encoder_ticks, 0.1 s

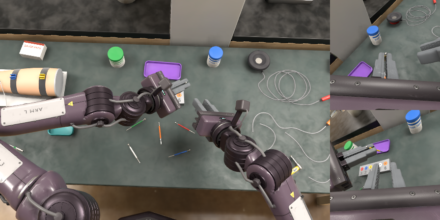R joints 67 7 -70 92 -46 -24 -71, 483 254 122, 29 79 -54, 72 -55 -42, 22. L joints 93 106 -104 138 -23 -28 -100, 491 330 117, 86 -7 -50, -22 -95 -25, 3. Torso joints 652. Camera 194 93 945, 23 25 -94, 73 -68 0
2815,2131,1256,3100,1526,1780,1235,22,3105,3250,870,3621,1790,1727,910,3,652

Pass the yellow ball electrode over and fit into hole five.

2817,2144,1214,3130,1580,1773,1139,22,3123,3247,913,3616,1659,1744,1056,0,652
